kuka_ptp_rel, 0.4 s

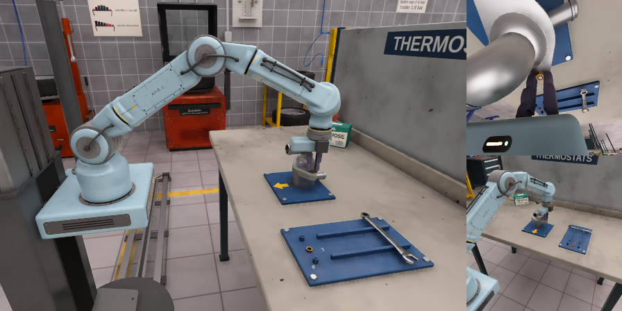R joints 10 50 -7 67 -15 75 62, 685 -146 98, 0 0 -100, 99 -17 0, 12. Torso joints 496. Base. Camera 312 -816 440, 17 90 -39, 98 -19 0

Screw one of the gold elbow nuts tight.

PTP_REL {A1 -0.03, A2 -0.07, A3 0.06, A4 0.11, A5 -0.03, A6 -0.07, A7 0.04}
GRIP(26.9)
